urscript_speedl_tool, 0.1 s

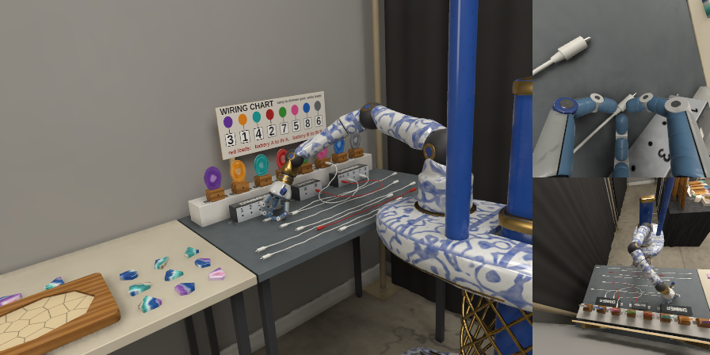R -45 521 1300, -48 83 -29, -80 -28 53, 15, tips 0 -15 132, 14 8 133, -13 8 132. Base. Camera 1347, -3 26 96, 99 11 0

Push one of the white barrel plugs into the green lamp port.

speedl(in_tool([-0.009, -0.005, 0.016, 0.00, 0.00, 0.00]), a=5)
rq_move(242)
set_thumb([0.000, 0.019, 0.000])
set_index([-0.019, -0.009, 0.000])
set_middle([0.029, -0.019, 0.001])
set_base([0.000, 0.000, 0.00])
